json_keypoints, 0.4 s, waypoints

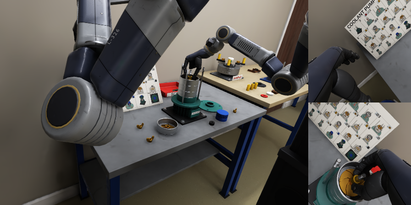R 524 -129 210, -4 9 -100, 86 51 1, 15, tips 15 30 124, 24 61 125, 7 59 125, -10 43 55, -22 42 51. L 383 330 336, 0 0 -100, -100 0 0, 96, tips 15 12 123, 21 -106 124, 4 -106 125, -13 -107 122, -28 -104 102. Base. Camera -221 424 491, 81 -40 -43, -41 -91 8
{"right": {"points": [529.7, -139.6, 329.4, 509.4, -138.0, 209.9, 539.4, -120.4, 210.1], "thumb": [14.9, 30.1, 124.5], "index": [24.0, 60.6, 125.5], "middle": [6.7, 59.2, 125.2], "ring": [-10.0, 43.3, 55.4], "little": [-21.8, 41.8, 50.7]}, "left": {"points": [382.4, 329.8, 456.0, 324.7, 329.8, 335.8, 440.7, 329.4, 336.1], "thumb": [15.0, 12.0, 123.1], "index": [21.1, -105.7, 124.2], "middle": [4.0, -106.2, 125.3], "ring": [-12.6, -106.9, 121.5], "little": [-28.2, -104.4, 102.2]}, "base": [0.0, 0.0, 0.000]}

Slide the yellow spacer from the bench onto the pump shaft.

{"right": {"points": [529.6, -139.5, 329.0, 503.9, -141.0, 209.4, 544.5, -117.1, 209.7], "thumb": [14.7, 25.7, 124.4], "index": [24.0, 67.7, 125.4], "middle": [6.7, 67.3, 125.1], "ring": [-10.0, 41.3, 61.4], "little": [-20.8, 38.8, 53.7]}, "left": {"points": [382.6, 329.9, 456.0, 324.9, 329.8, 335.8, 440.9, 329.4, 336.1]}, "base": [0.0, -0.1, 0.000]}
